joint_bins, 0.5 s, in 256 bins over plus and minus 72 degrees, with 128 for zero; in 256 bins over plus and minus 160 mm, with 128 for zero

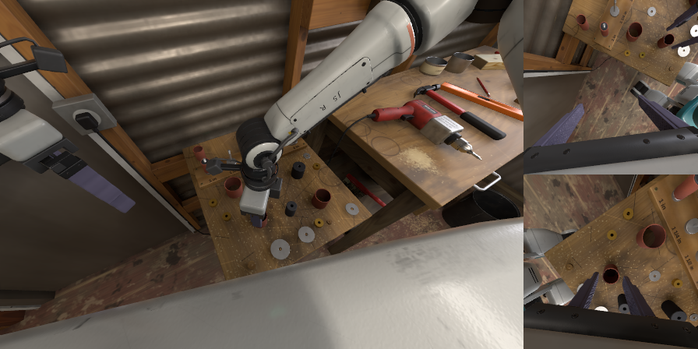R joints 117 11 -128 119 -78 51 30, 329 -51 826, 0 0 -100, 91 -42 0, 56. L joints 99 60 -80 121 -76 103 -157, 370 250 989, 0 0 -100, -64 -77 0, 128. Torso joints 318. Base. Head -12 55. Camera 141 -15 1276, 56 -12 -82, -21 -98 0

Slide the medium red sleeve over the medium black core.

121 122 121 125 119 120 134 112 128 128 128 128 128 128 128 255 129 128 128 128 128 128
